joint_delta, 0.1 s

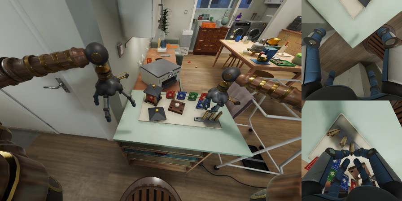R joints 69 90 -92 109 89 -88 -46, 626 -410 159, 0 0 -100, 6 100 0, 24, tips 0 -22 179, 22 0 179, 0 22 179, -22 0 179. L joints 60 98 -76 129 105 -95 160, 514 231 297, 0 0 -100, 0 -100 0, 195, tips 0 110 179, 110 0 179, 0 -110 179, -110 0 179. Torso joints 261. Base. Camera 118 3 728, 71 3 -71, 5 -100 0

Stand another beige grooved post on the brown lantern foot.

R499488483499481514502497t500503500i497500500m500498500r502500500 L500499498501498501500500 T502 B500500500
